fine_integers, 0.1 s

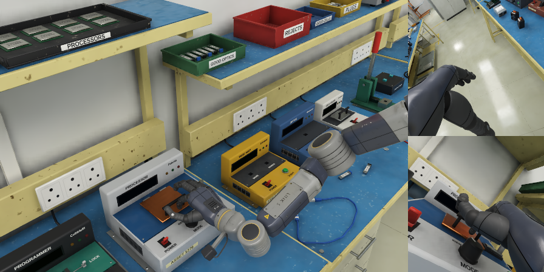R 480 -659 91, 0 -77 -64, 1 -64 77, 0, tips 78 76 78, 21 55 125, 4 102 125, -13 103 122, -29 101 103. L 473 -10 386, -2 -18 -98, -100 -7 3, 96, tips 15 12 123, 21 -106 124, 4 -106 125, -13 -107 122, -28 -104 102. Camera 979 -38 836, -57 -61 -54, -72 69 -2
47997,-65895,9085,22700,91,0,0,7771,7561,7830,2079,5500,12505,397,10247,12532,-1250,10264,12167,-2885,10143,10348,47294,-959,38595,21893,-20458,1644,9600,1503,1195,12310,2112,-10563,12425,396,-10616,12531,-1257,-10692,12153,-2816,-10435,10223

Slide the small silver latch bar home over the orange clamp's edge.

47877,-65215,9357,22703,94,-9,0,7750,7587,7831,2079,5389,12498,393,10231,12533,-1256,10266,12164,-2688,10150,10355,47319,-915,38611,21894,-20452,1669,9600,1502,1195,12310,2112,-10563,12425,396,-10616,12531,-1257,-10692,12153,-2816,-10435,10223
